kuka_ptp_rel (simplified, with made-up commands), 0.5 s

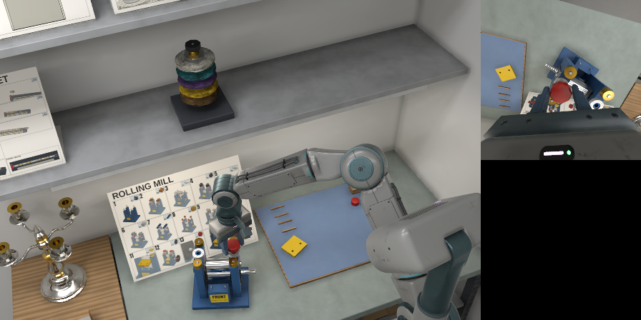R joints -2 44 55 91 -38 66 -131, 493 333 201, 0 0 -100, -30 95 0, 44. Torso joints 579. Base. Camera -442 553 1417, 71 -20 -68, -33 -94 -6

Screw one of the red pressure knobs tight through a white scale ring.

PTP_REL {A1 0.03, A2 0.01, A3 -0.04, A4 -0.03, A5 0.05, A6 0.01, A7 -0.80}
GRIP(0.0)
